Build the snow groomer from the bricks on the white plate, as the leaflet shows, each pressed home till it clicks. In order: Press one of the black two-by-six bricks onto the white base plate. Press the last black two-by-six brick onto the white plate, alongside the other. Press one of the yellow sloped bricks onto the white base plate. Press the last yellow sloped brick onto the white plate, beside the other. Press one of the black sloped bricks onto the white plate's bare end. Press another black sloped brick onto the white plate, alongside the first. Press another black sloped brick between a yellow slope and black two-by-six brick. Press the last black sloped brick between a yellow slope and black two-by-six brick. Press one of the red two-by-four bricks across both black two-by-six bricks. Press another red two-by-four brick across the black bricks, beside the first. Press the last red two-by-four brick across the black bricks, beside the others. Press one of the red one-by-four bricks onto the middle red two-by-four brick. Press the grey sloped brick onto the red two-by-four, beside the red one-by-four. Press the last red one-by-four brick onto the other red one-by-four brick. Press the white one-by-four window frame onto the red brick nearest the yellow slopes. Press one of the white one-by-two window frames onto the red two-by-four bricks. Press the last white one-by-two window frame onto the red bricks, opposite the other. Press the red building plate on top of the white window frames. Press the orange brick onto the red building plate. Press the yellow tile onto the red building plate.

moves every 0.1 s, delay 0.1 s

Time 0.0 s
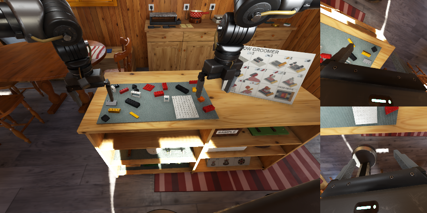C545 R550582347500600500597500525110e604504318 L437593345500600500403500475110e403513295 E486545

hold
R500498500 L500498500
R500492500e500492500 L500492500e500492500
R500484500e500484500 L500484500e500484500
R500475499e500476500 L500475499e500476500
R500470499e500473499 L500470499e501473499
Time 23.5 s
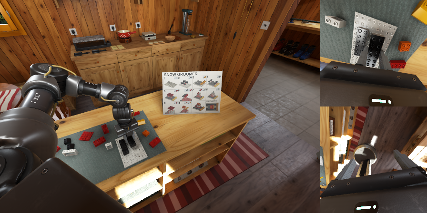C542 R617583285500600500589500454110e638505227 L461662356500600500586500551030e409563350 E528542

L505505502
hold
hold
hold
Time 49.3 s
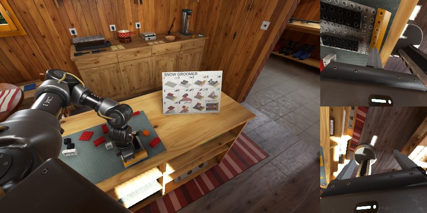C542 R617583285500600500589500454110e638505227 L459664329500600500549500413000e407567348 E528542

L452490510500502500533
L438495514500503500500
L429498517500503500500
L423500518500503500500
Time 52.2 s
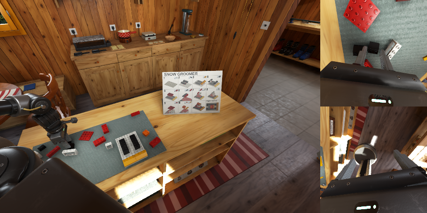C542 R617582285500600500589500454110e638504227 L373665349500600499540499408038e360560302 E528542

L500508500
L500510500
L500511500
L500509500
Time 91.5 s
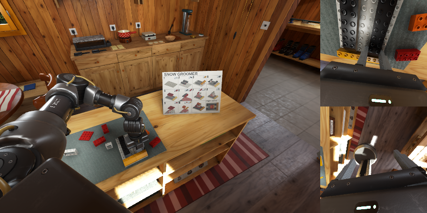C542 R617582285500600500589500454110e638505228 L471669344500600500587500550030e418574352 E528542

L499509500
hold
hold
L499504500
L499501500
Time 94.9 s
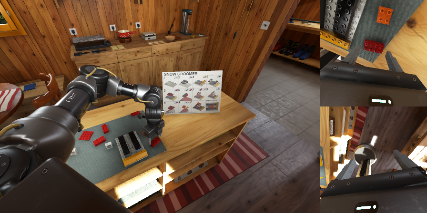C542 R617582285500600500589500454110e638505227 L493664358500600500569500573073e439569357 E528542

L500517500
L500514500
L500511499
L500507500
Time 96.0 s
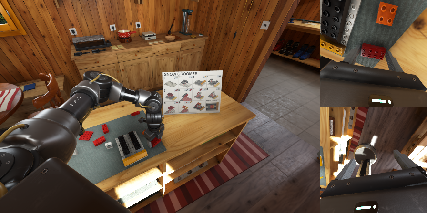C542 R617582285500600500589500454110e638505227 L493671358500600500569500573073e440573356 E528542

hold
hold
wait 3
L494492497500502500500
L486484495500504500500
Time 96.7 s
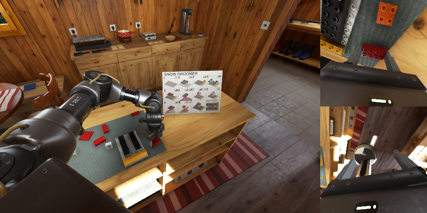C542 R617582285500600500589500454110e638505227 L493670358500600500569500572062e439573356 E528542

L474476491500506500500e473480500
L465476488500509500500
L454483484500511500500
L448493482499513500500
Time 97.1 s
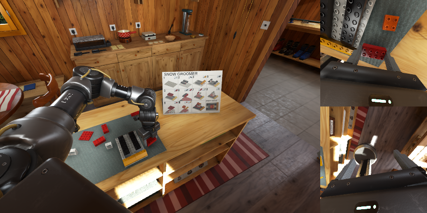C542 R617582285500600500589500454110e638505227 L483663355500600501575499566062e426566355 E528542

L449499483499513500500
L455501485499511500500
L468501489500508501500
L479502492500505501500
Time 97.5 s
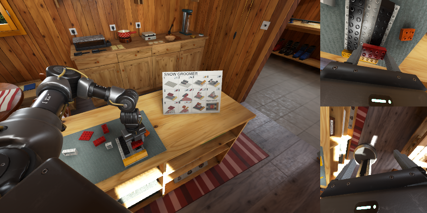C542 R617582285500600500589500454110e638505227 L465662348501600500585500553062e409566349 E528542

L490501496500503500500
hold
hold
hold
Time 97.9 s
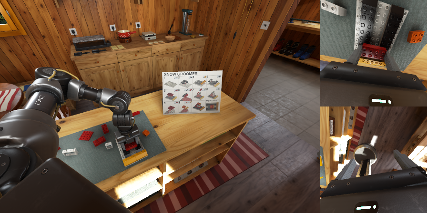C542 R617582285500600500589500454110e638505227 L461662347500600500587500550062e406566348 E528542

hold
L500500500
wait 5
L499501501
L499502501
L499504501
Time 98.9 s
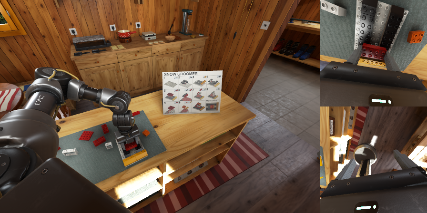C542 R617582285500600500589500454110e638505227 L460663347500600500587500550062e406566348 E528542

L500505500
L500507500
L500508500
L500509500
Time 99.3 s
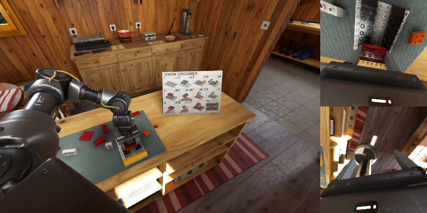C542 R617582285500600500589500454110e638505228 L460664347500600500587500550062e406567348 E528542

L500509500
hold
hold
L500504500
L499501500
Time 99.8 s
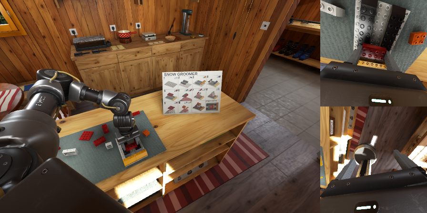C542 R617582285500600500589500454110e638505228 L460665348500600500587500550062e406567349 E528542

hold
hold
hold
L500501500500500500511
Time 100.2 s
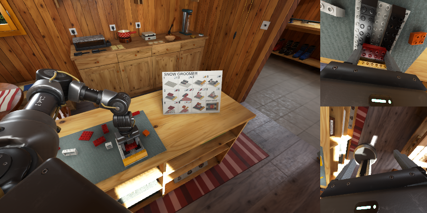C542 R617582285500600500589500454110e638505227 L460665347500600500587500550062e406567348 E528542

hold
hold
hold
L500498499
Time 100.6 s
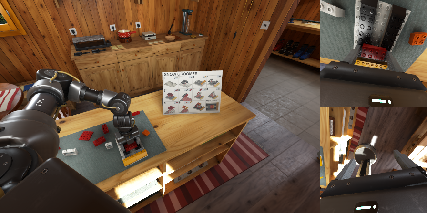C542 R617582285500600500589500454110e638505227 L460665347500600500587500550073e406567348 E528542

L500491499
L499484500
L496481501500499500500e496485499
L491482502e491487496
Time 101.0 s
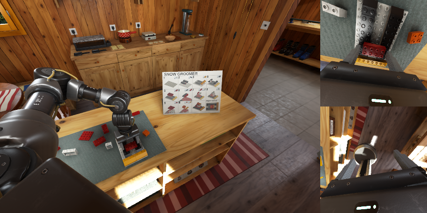C542 R617582285500600500589500454110e638505227 L460660347500600500587500550073e405564348 E528542

L480488505500498500500e482489491
L469495507500496500500e470496484
L454500510500494500500e459497476
L443500513500493500500
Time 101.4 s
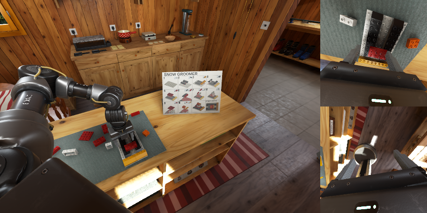C542 R617583285500600500589500454110e638505227 L449657349500600500584500554073e395562342 E528542

L433500515500492500500
L430500516500492500500
L434500515500492500500
L444502512500493501500
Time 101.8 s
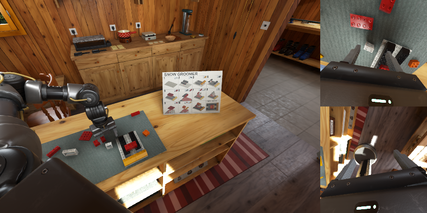C542 R617582285500600500589500454110e638505227 L424658355501600500578500562073e378561327 E528542

L458507510500495501500
L471512507500497501500
L485510504500498500500
hold
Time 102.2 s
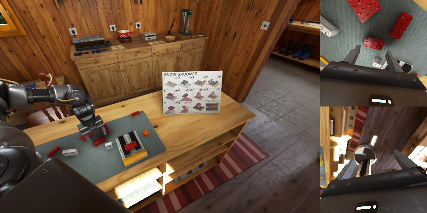C542 R617583285500600500589500454110e638505227 L411661358500600499575500566073e373561322 E528542

L499501500
hold
hold
L501508501
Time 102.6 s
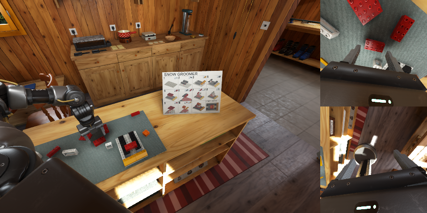C542 R617583285500600500589500454110e638505227 L411661358500600500574500567073e373561322 E528542

L501515502
L500520502500501500500
L500518501
L500516500
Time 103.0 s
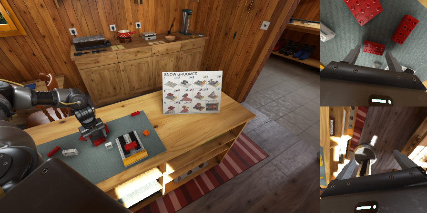C542 R617583285500600500589500454110e638505227 L411667358500600499575500566073e375563324 E528542

L500512499
L500508500
L500505500
hold
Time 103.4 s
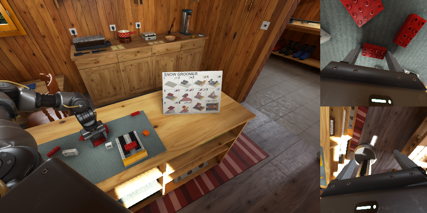C542 R617583285500600500589500454110e638505227 L411671358500600500575500566073e376564325 E528542

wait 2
L500499499500500500479
hold
L500500500
hold
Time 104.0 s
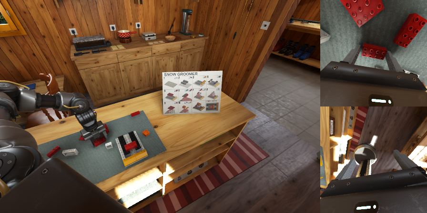C542 R617583285500600500589500454110e638505227 L411671358500600500575500566063e376564325 E528542

hold
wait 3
L509492499500501500500
L519483498500502500500
L536469497501504500500e509490511
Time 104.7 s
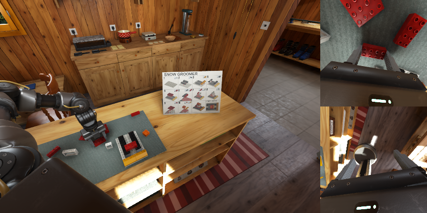C542 R617583285500600500589500454110e638505227 L414669358500600500576500565062e376564325 E528542

L549462494500506501500
L565468493500508501500
L572483492499509500500
L571495492499509500500
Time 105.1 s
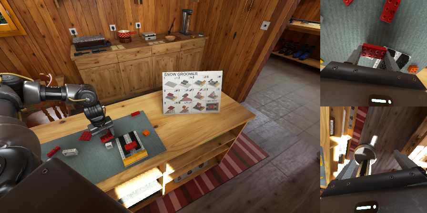C542 R617582285500600500589500454110e638505228 L432658356500600501581500559062e386561336 E528542

L561500493499508500500
L545502495500506500500e538501524
L531503496500504499500e529500516
L515502498e513500507
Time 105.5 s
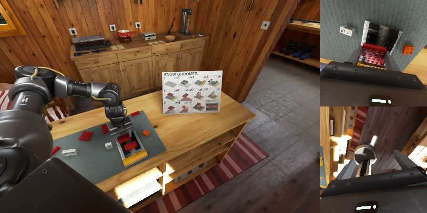C542 R617583285500600500589500454110e638505227 L455658354500600500586500551062e401562346 E528542

L505501499
hold
hold
L500500500
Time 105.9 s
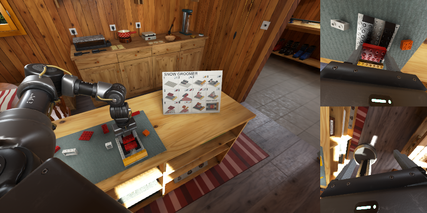C542 R617582285500600500589500454110e638505227 L456658354500600500586500550062e403562346 E528542

hold
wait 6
L500501500500501500500
L500503501
L500507501
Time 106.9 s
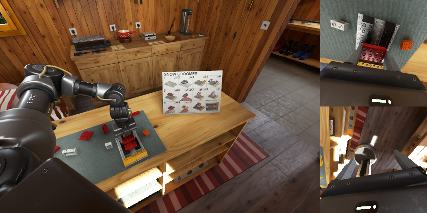C542 R617582285500600500589500454110e638505227 L456658354500600500587500550062e403562347 E528542

L500510500
L500511499
L500510499
L500508500
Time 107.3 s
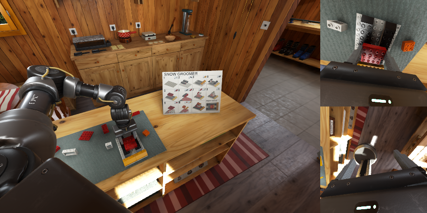C542 R617582285500600500589500454110e638505227 L456662354500600500587500550062e403564347 E528542

L500507500
L500507499
L500508499
L500510499
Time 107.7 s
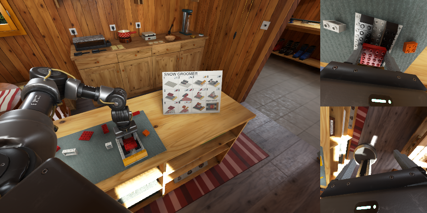C542 R617582285500600500589500454110e638505228 L456664354500600500587500550062e404565347 E528542

L500512499
hold
hold
L500509499
L499506499
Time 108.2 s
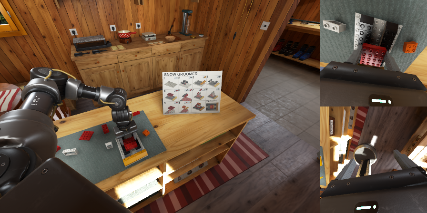C542 R617582285500600500589500454110e638505228 L456664355500600500587500549062e404565348 E528542

L499505499
hold
hold
L500504499
hold
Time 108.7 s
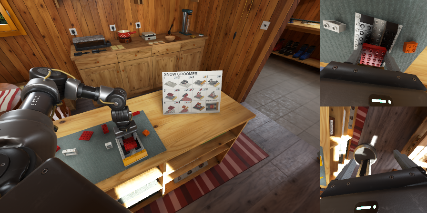C542 R617582285500600500589500454110e638505228 L456663354500600500587500550062e403565347 E528542

L500502500
L500501500
L500498500
L500496500
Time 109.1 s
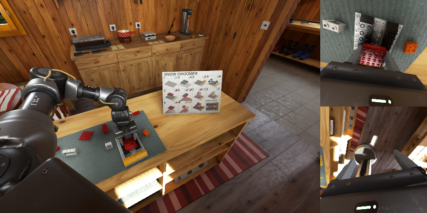C542 R617582285500600500589500454110e638505227 L456664354500600500587500550062e404565347 E528542

hold
hold
L500501499
L500504499
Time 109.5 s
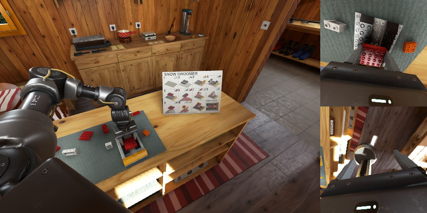C542 R617582285500600500589500454110e638505227 L456663354500600500587500550062e403565347 E528542

L500507499
L500508500
L500509500
L500509500
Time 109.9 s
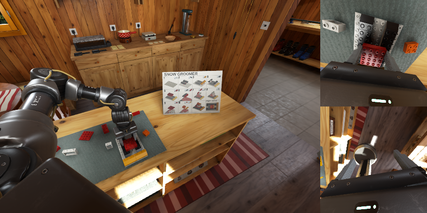C542 R617582285500600500589500454110e638505228 L456665354500600500587500550062e404566347 E528542

L500508500
hold
L500504500
L500502500
L500501500
hold
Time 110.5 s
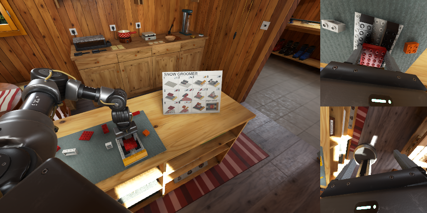C542 R617582285500600500589500454110e638505227 L456664354500600500587500550062e404566347 E528542

hold
L500501500500500500511
hold
hold
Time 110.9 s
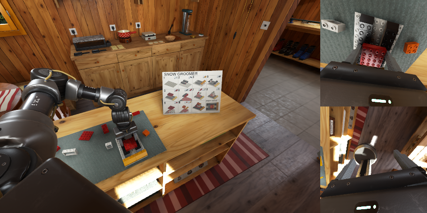C542 R617582285500600500589500454110e638505227 L456665354500600500587500550073e404566347 E528542

hold
L500498500
L500492500
L500485500
L500484500
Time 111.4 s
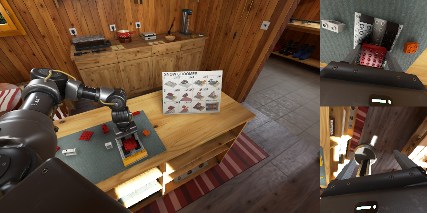C542 R617582285500600500589500454110e638505227 L456663354500600500587500550073e403565347 E528542

L499487500500501500500
L494493503500506500500
L487497509500513500500e492493496
L474500516500525500500
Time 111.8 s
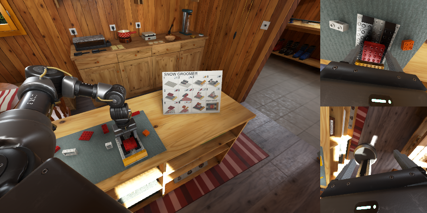C542 R617582285500600500589500454110e638505227 L454659355500600500590500543073e401562346 E528542

L464500522500535500500
L454500528500545500500
L448500532500551500500
L444500534500555500500
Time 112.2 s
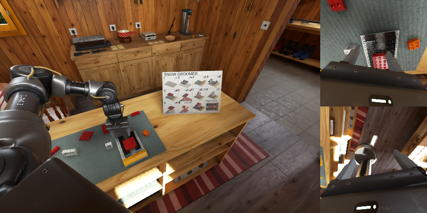C542 R617582285500600500589500454110e638505227 L441659363500600500600500499073e391560340 E528542

L443500535501556500500
L447499533501553500500e486495490
L454500528501546500500e492494494
L467503521501535500500
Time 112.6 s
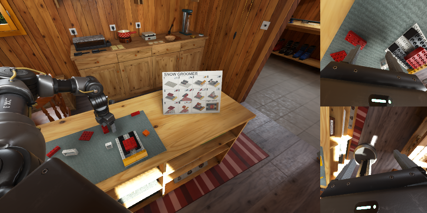C542 R617582285500600500589500454110e638505227 L420659376500600500576499435073e386559335 E528542

L476507514500524501500
L487506508500514501500
hold
hold
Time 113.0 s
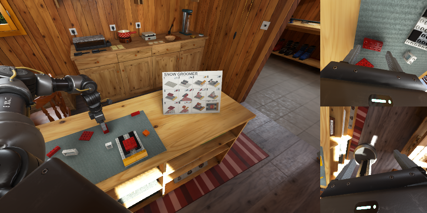C542 R617582285500600500589500454110e638505227 L411661381500600499553500415073e386559336 E528542

hold
hold
hold
L501508501
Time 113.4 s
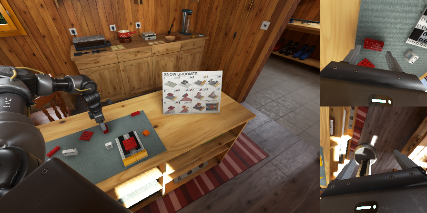C542 R617582285500600500589500454110e638505227 L411661381500600500553500415073e386559336 E528542

L502516501
L501521500
L501519500
L500516500
